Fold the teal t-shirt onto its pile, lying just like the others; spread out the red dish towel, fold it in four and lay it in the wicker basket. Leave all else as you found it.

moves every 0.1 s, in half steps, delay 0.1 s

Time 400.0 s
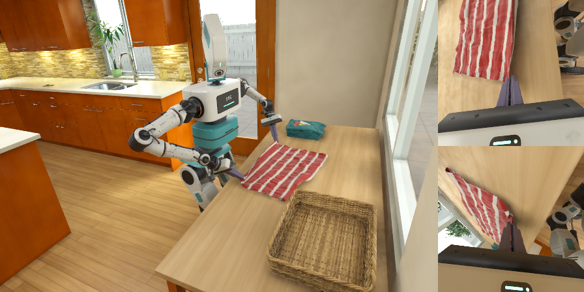C524 R519685555570564531431549554003e412603509 L583685654515584448414537534002e532606748

R498502496499500502500
hold
hold
hold
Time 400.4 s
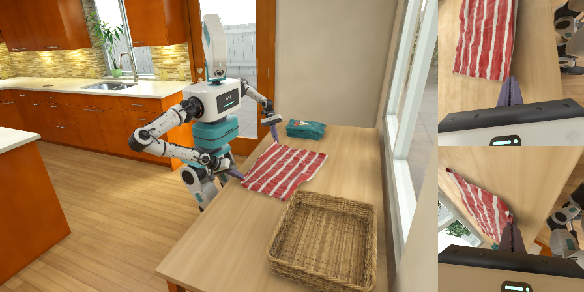C524 R519685555570564530431549554003e412603509 L583685654515584448414537534002e533606748

R498502496499500502517
hold
hold
hold
hold
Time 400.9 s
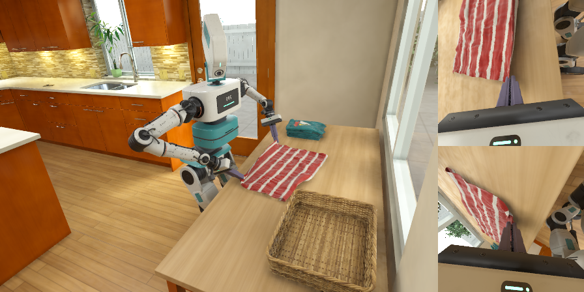C524 R518685555570565531431549553011e412603509 L584685654515584448414537534002e533606748

hold
hold
hold
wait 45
R499500497499502502500
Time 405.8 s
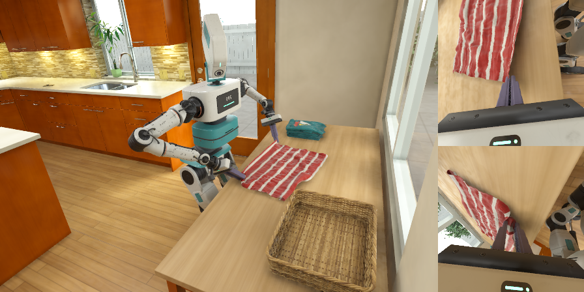C524 R518685554570565530431549553020e411603509 L584685654515584448414537534002e532606748

R501498496498502506509
R500496493496500509500
R500494493495498514512
R500492493494500515500
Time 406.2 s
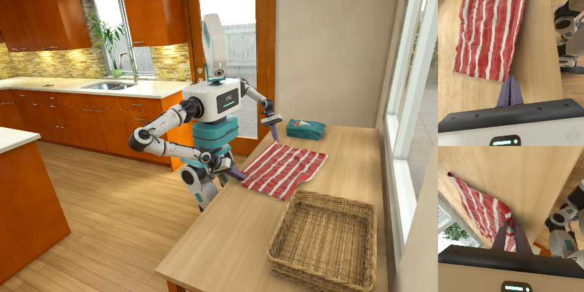C524 R518685553567568528430547553020e412603509 L584685654515584448414537534002e532606748

R501488491493500517500
R500486490493500517500
R500484490492500519500
R501484488492500519500
